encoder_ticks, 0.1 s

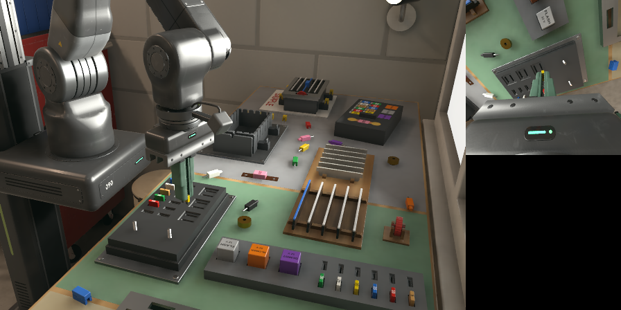R joints 20 32 104 0 44 -4, 414 -199 96, 1 0 -100, -29 -96 -1, 4. Torso joints 419. Base. Camera 697 -773 466, -29 85 -43, 95 33 0
2278,2407,3231,2053,2549,2008,4,419,0,0,2048

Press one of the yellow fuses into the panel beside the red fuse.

2300,2374,3307,2049,2511,1815,0,419,0,0,2048
